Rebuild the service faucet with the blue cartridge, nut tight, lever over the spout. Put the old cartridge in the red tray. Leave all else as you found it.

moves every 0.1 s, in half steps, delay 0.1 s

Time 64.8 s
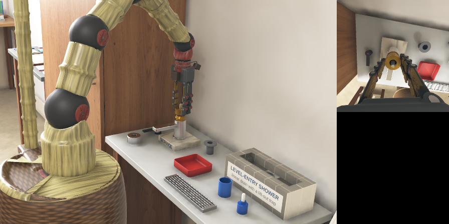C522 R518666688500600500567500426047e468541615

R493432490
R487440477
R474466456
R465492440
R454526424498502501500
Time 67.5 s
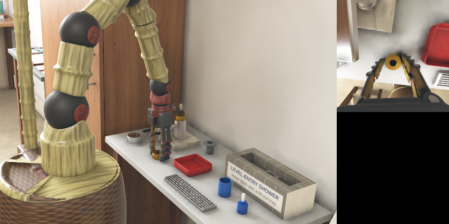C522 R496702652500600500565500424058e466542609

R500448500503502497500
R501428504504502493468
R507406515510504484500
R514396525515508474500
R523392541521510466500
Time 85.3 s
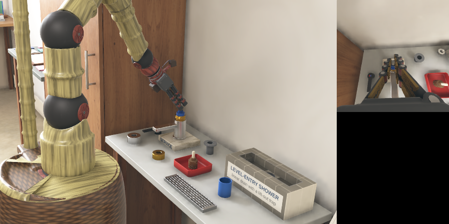C522 R517662687556576533550501413009e447535598

hold
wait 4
R499496498
hold
hold
R496488495
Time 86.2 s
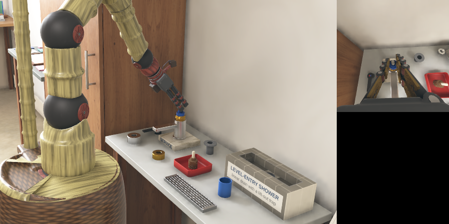C522 R517663687556576533550501413020e447535598

R493478492
R486462488501500502500
R480454483499500502500
R472460469494498508500
R467478454489496514540
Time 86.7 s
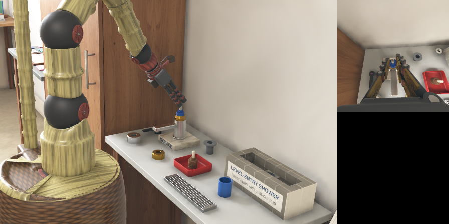C522 R515657685555576533550502413020e445531594

R464508436484494522540
R460536422477492528540
R457562413473490533540
R457578413472488538540
R461590420472488540540
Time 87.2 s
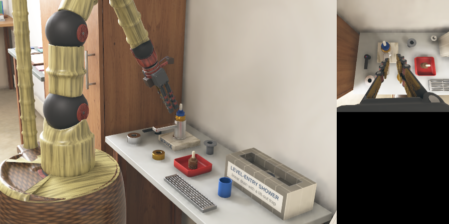C522 R504663667534592521556498417031e448521593

R466596431472488540533
R471592446475488535500
R478580461481490529500
R485556471487492521500
R490536480492496515500
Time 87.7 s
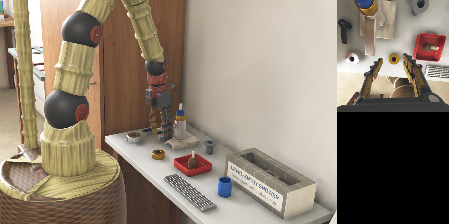C522 R497686653504600503564499423068e462530605

R497514489496498507500
hold
R499496498
hold
hold
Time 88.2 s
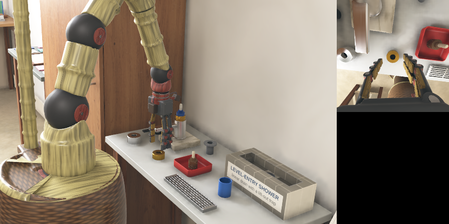C522 R496689652500600500565500424068e464531606

hold
hold
R499506498500500500495
R499516498
R499530498
R501538498
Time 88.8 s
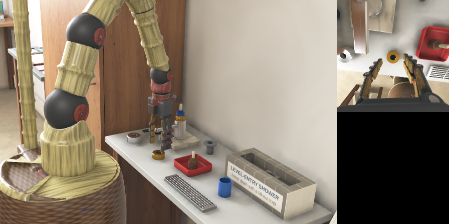C522 R496691652500600500565500424068e465532608

R499540496
R499534496
R499522496
R499512496501500498476
R499502498
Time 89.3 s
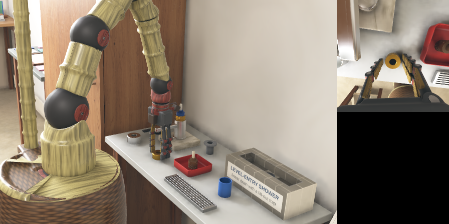C522 R497701652500600500565500424062e469538613

hold
hold
hold
hold
hold
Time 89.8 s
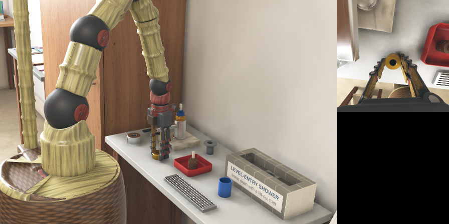C522 R496701652500600500565500424047e469539613

hold
R499490498
R499480498
R500462500
R501444504
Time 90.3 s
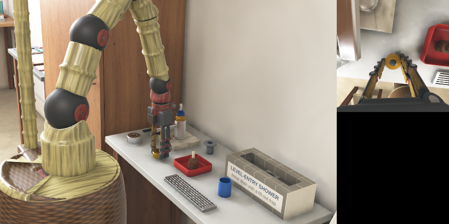C522 R497699652500600500565500424047e468538612

R504426513
R507412523
R510402533500498500500
R514400540
R518400545
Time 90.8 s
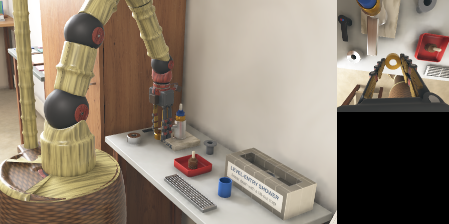C522 R498679658501600500566500425047e461529604

R521408548502498499500
R529418556
R539430561
R552446568
R557458572
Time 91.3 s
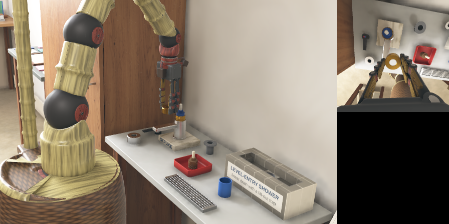C522 R507657674501600501567500425047e459526603

R556470567502498499500
R546482555
R530494537
R517500522
R509504508
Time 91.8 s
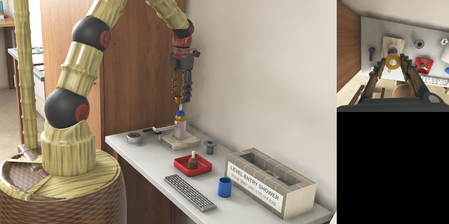C522 R518654687501600501567500426047e465532610

R502506499
hold
hold
hold
hold
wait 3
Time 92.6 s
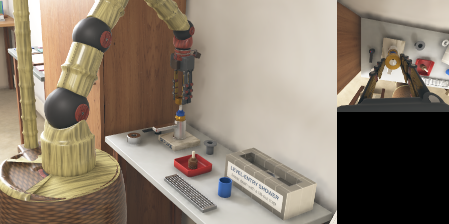C522 R518656688501600501567500426047e466533611

R499502498
R499510498
R499524498499500502500
R501536498
R501546496
R499546496500500500500
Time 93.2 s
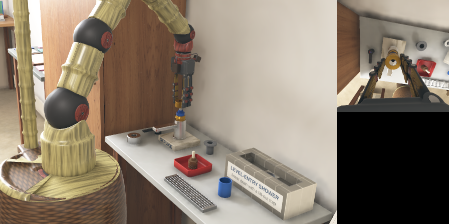C522 R519662688500600500567500426047e468537615

R499536496
R499524496
R499512496
R499506496500508500500
R499506496498550501500
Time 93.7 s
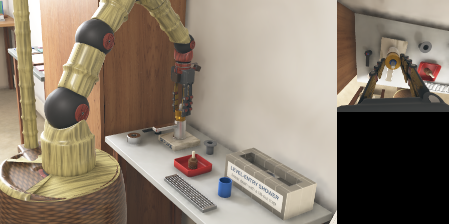C522 R519669688500600501567501426047e470539617

R499506496498596501500
R499500496498622499500
R499500496499628498500
R499500496500628500500
R499500496498628501500
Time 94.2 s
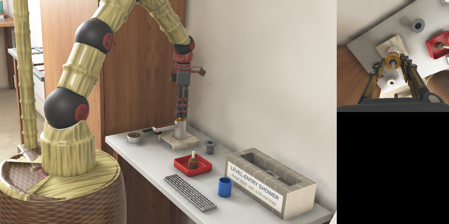C522 R518670688500600501496501400047e470539617

R499500496498628501500
R499500496500628500500
R499500496501628502500
R499500498501630502500
R499498498501630502500
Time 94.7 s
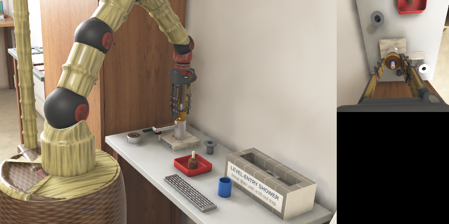C522 R518670688501600500409501460047e470540617

R499498498501628502500
R499498498501628502500
R499498498501628502500
R499498498501628502500
R499498498501628502500
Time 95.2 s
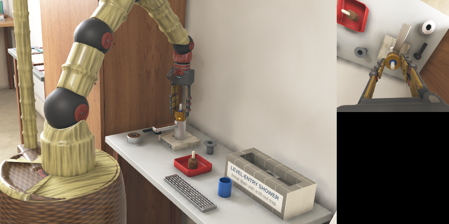C522 R518670688501600500432501573047e470540617

R501498498502628501500
R501498498502628499500
R501498498502628499500
R501498498502628499500
R501498498502628499500
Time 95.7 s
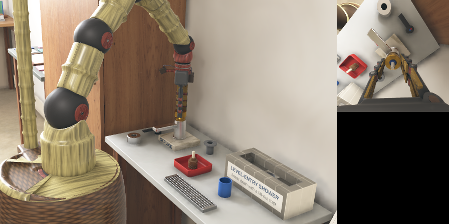C522 R518670688500600500526500597047e470540617

R501498498500630500500
R501498498500630500500
R501498498500628500500
R501498496500628500500
R501500496500620500510
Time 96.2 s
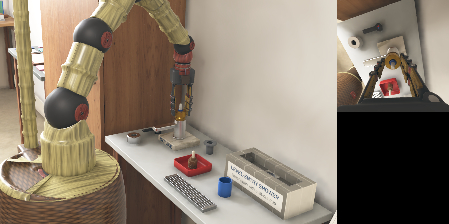C522 R518670688500600500600500507047e470540617

R501500496500578500508
R501500496500532500500
hold
hold
R497492497
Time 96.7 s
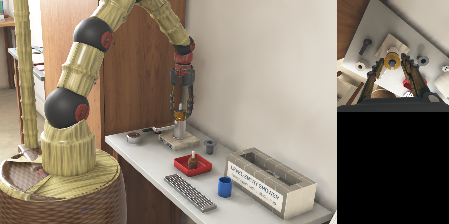C522 R519671688500600500592500462055e470540617

R497492497500492500500
R499494498500450500500
R499496498500404500500
R499496498500378500500
R499496496500374500500
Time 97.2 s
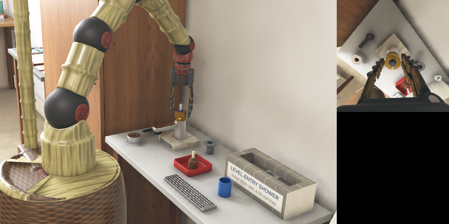C522 R519670688500600500600500494055e470540617

R499496496502374499500
R499498496502372499500
R499496496500372500500
R499496498500372500500
R499496498500374500500
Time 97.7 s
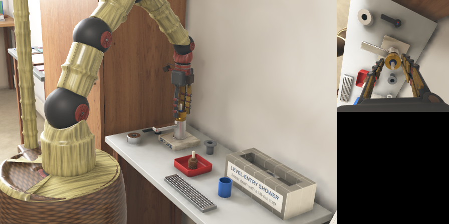C522 R518670688500600500538500592055e470541617

R499496496502374499500
R499494496502374499500
R499496496500372500500
R499496498500372500500
R499498498500372500500
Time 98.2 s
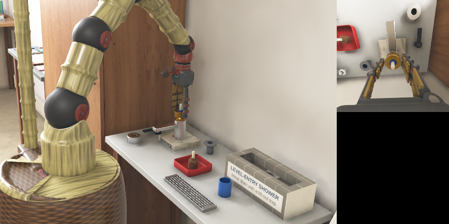C522 R518670688500600500433500575055e470541617

R501496498502374499500
R499496496502374499500
R499496496502374499500
R499496498499372498500
R499496498499372498500
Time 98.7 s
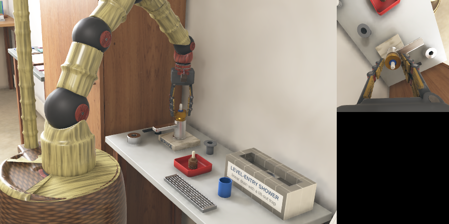C522 R518670688500600500401500484055e469541616

R499496498500372500500
R499498496500374500500
R499496496502374499500
R499496496502374499500
R499496498500372500500
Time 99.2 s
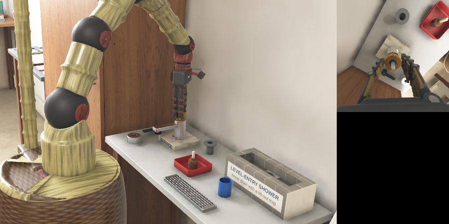C522 R518671688500600500472500404055e469541616

R499498498500372500500
R499498498500382500483
R499496496500424500500
R499496496500468500500
Re508496512
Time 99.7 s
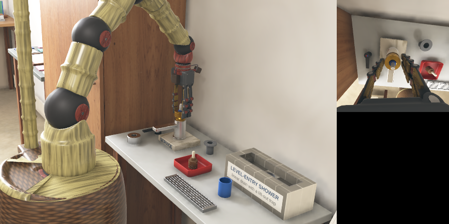C522 R519670688500600500567500426055e469541617

Re508496512
hold
hold
hold
hold
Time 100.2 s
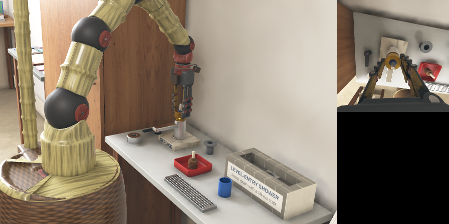C522 R518671688500600500567500426047e469541617

hold
R501496496500550500500
R501496496500600500500
R501496496500626500500
R499496496500628500500
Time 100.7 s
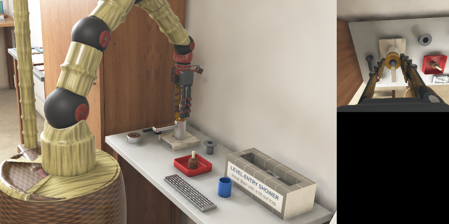C522 R518671688500600500540500408047e469541616

R499496496500630500500
R499496496500630500500
R501496496500628500500
R501496496500626500500
R501496496500626500500
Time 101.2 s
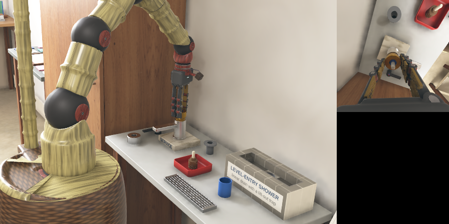C522 R518671688500600500434500425047e469541616

R499496496500628500500
R499496496500628500500
R499496496500628500500
R499496496500628500500
R499496496501628502500
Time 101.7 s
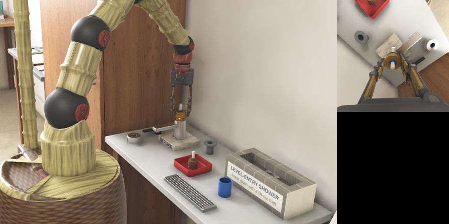C522 R518671688501600500404500526047e469541616

R499496496501626502500
R499496496501626502500
R499496496501628502500
R499496496501628502500
R499496496501628502500
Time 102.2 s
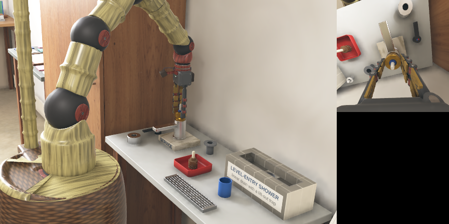C522 R518671688500600500493500600047e469541616

R499496498500626500500
R499496498500626500500
R499496498500628500500
R501496498500628500500
R501496498500628500500
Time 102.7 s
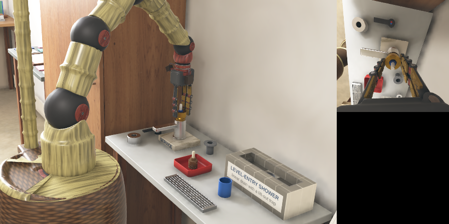C522 R518671688500600500587500549047e469542616

R501496498500626500500
R501496498500618500510
R501496498500578500508
R501496498500532500500
hold
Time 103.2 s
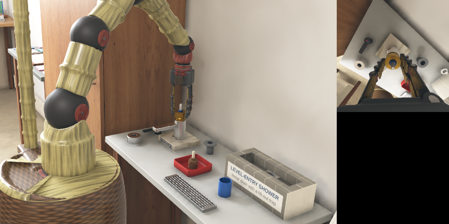C522 R518671688500600500593500462050e469542616

hold
R497496497
hold
hold
R499496496500492500500
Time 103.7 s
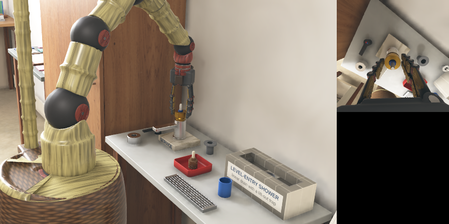C522 R519671688500600500592500462055e469542616

R499496496500450500500
R499496498500404500500
R499496498500378500500
R499496498500374500500
R499496496500374500500
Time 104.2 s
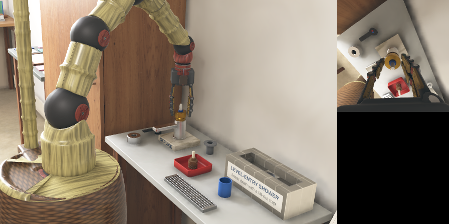C522 R519671688500600500599500516055e469542616

R499496496500374500500
R499498496500372500500
R499496498500372500500
R499496498501372502500
R499496498501374502500
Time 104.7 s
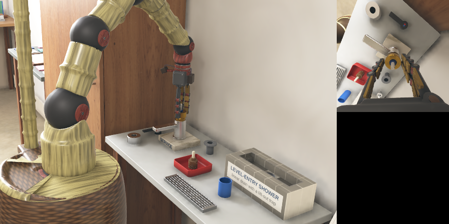C522 R518671688500600500517500599055e469542616

R499498496502374499500
R499496496502374499500
R499494496500372500500
R499494498500372500500
R499498498500372500500
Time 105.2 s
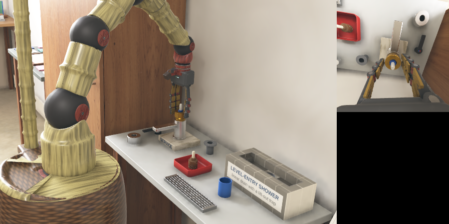C522 R518671688500600500426500567055e469542616

R499498496502374499500
R499496496502374499500
R499494496502374499500
R499496498499372498500
R499496498499372498500
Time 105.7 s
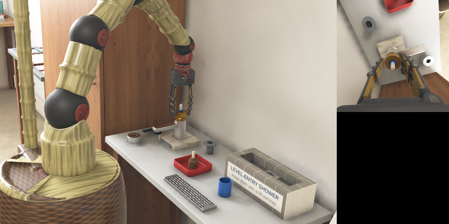C522 R518671688500600500412500452055e469542616

R499498498500372500500
R499496496500374500500
R499496496500374500500
R499496496502372499500
R499496498502372499500
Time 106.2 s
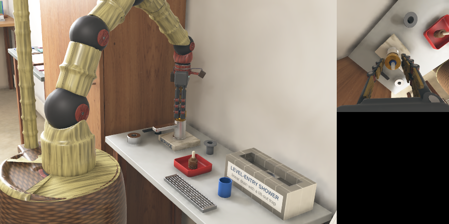C522 R518671688500600500494500400055e469542616

R499496496500382500483
R499496498500424500500
R499498498500468500500
hold
R499496496
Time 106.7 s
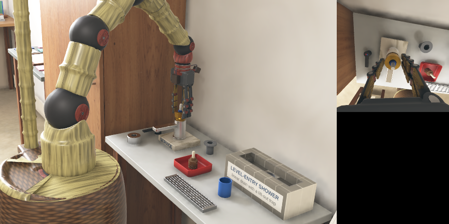C522 R519671688500600500568500426053e469542616

hold
hold
hold
hold
hold
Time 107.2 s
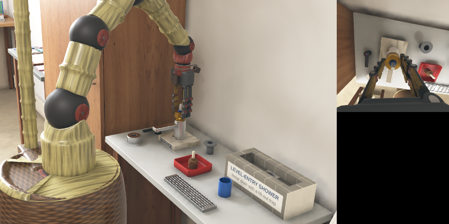C522 R518671688500600500567500426047e469542616

R499496496500550500500
R499496496500600500500
R499496496500626500500
R499496496500626500500
R499496496500628500500
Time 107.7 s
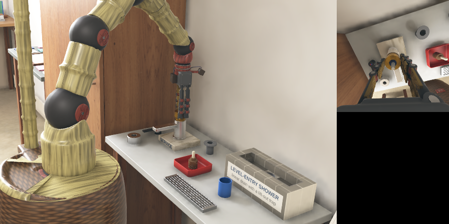C522 R519671688500600500518500402047e469542616

R499496496500628500500
R499496496500628500500
R499496498500626500500
R499496498500626500500
R499496498500628500500
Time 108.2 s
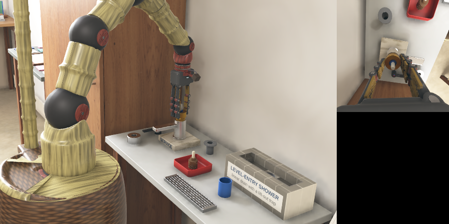C522 R518671688500600500419500441047e469542616

R499496498500628500500
R499496498500628500500
R499496498502626499500
R501496498502626499500
R501496498502628499500
